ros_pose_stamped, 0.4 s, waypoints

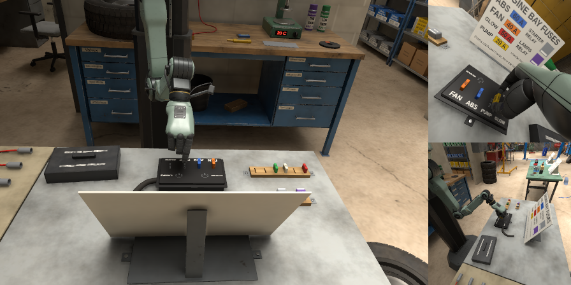R 539 189 87, 1 0 -100, 99 10 0, 12, tips 20 33 148, 21 75 150, 8 54 76, -14 51 68. Camera 1318 279 665, -83 0 -56, -5 100 7
pose: {position: {x: 0.5390, y: 0.1889, z: 0.0874}, orientation: {x: 0.669, y: 0.743, z: 0.001, w: 0.003}}
gripper: {position: 0.0123}
thumb: {thumb_x: 0.0196, thumb_y: 0.0332, thumb_z: 0.1482}
index: {index_x: 0.0208, index_y: 0.0754, index_z: 0.1495}
middle: {middle_x: 0.0083, middle_y: 0.0538, middle_z: 0.0759}
ring: {ring_x: -0.0135, ring_y: 0.0507, ring_z: 0.0678}

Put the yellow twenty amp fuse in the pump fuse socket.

pose: {position: {x: 0.5398, y: 0.1893, z: 0.0740}, orientation: {x: 0.665, y: 0.747, z: 0.000, w: 0.001}}
gripper: {position: 0.0000}
thumb: {thumb_x: 0.0217, thumb_y: 0.0513, thumb_z: 0.1434}
index: {index_x: 0.0233, index_y: 0.0595, index_z: 0.1447}
middle: {middle_x: 0.0083, middle_y: 0.0533, middle_z: 0.0762}
ring: {ring_x: -0.0135, ring_y: 0.0504, ring_z: 0.0681}
